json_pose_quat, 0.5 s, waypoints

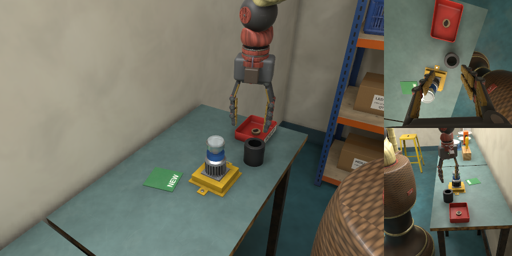R 475 30 148, 0 0 -100, -76 -65 0, 73. Camera -47 497 567, 74 -41 -54, -50 -86 -4
{"arm": {"position": [0.475, 0.030, 0.148], "rotation": [0.001, -0.909, 0.417, 0.002], "gripper": 0.073}}

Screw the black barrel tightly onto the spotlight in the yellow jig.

{"arm": {"position": [0.475, 0.007, 0.092], "rotation": [-0.001, -0.987, 0.163, 0.002]}}
